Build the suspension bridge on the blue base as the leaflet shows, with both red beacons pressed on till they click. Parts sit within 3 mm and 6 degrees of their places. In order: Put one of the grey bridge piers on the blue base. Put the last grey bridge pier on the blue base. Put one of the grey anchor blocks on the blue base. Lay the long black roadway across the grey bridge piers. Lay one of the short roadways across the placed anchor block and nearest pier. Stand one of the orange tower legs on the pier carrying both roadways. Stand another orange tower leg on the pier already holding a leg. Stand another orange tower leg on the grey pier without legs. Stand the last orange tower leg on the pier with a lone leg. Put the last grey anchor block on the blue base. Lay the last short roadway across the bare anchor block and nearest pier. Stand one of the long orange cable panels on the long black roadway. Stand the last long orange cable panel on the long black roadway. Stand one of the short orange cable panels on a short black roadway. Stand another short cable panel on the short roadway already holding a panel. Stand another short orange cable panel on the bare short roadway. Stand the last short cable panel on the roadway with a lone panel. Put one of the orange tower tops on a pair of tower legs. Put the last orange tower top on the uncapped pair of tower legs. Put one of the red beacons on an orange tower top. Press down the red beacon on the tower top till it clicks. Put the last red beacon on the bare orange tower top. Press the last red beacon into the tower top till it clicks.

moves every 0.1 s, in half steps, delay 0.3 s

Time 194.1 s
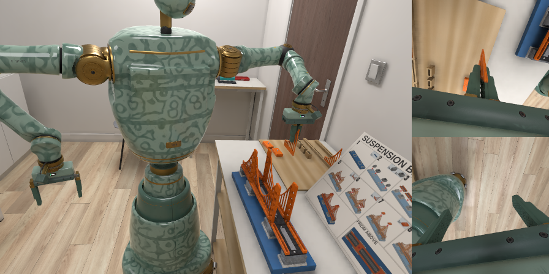C526 R383650419500600500409500459110e342536418 L586611471501600500401501487004e590540541

L400490431500498500500
L413508439500496500500
L432528454
L464542475
L489542492
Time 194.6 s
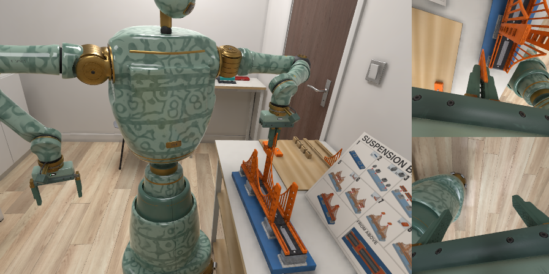C526 R383650419500600500409500459110e342536418 L561609453501600500401501485004e599549514

L500528500
L500510502
hold
hold
L500500498
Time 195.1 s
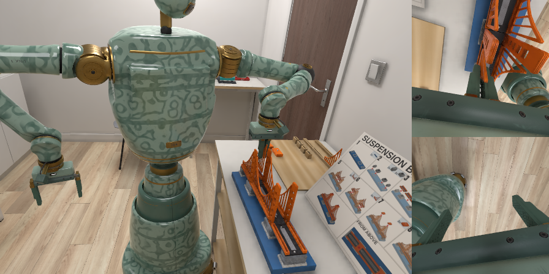C526 R383650419500600500409500459110e342536418 L556617450500600500401500485004e599553508

L501502494498500500500
L500504490
L502504489498500498500
L501506492
L500508498
L500510500
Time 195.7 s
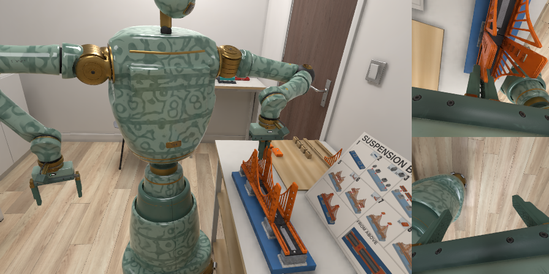C526 R383650419500600500409500459110e342536418 L556617448500600499401500485004e599554507

L500508502
L500508500
L500508500
L500510500
L500510500
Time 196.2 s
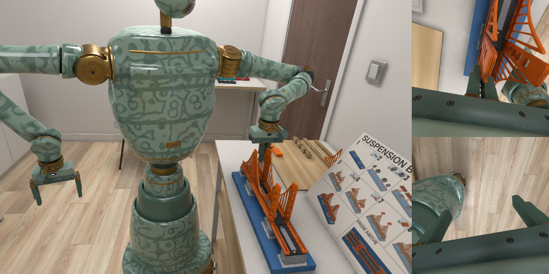C526 R383650419500600500409500459110e342536418 L556620448501600499401501485004e599555506

L500508502
hold
L500498500
L500498500
hold
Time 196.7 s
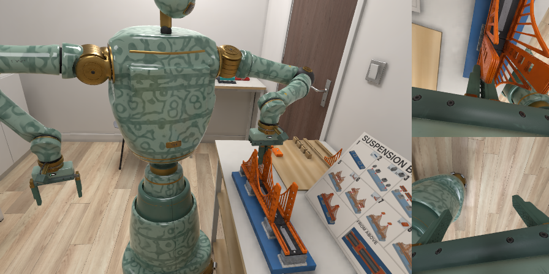C526 R383650419500600500409500459110e342536418 L556622447501600499401500485004e598556506

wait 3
L500500500500500500510
L500500502500500500505
hold
L500500500500500500497
L500492500
L500472500
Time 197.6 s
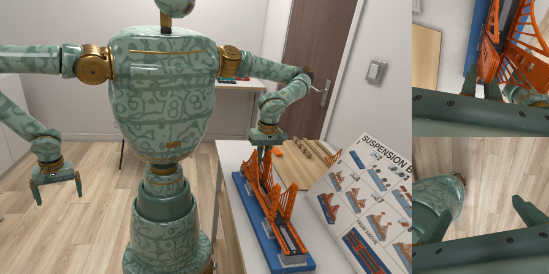C526 R383650419500600500409500459110e342536418 L556622448501600499401501485007e599556506

L500446500
L500420500
L513414506
L550442522500502500503
L587478537
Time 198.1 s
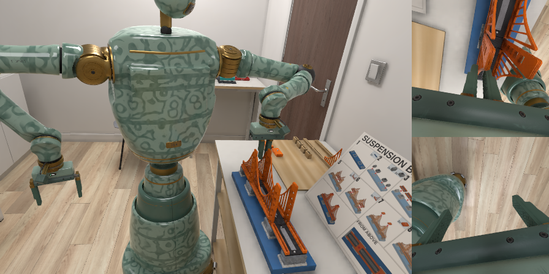C526 R383650419500600500409500459110e342536418 L556612448501600499401501485011e599552507

L605502546502502502497
L607508546
L606510544
L609512545500502498511
L607512546500504498500
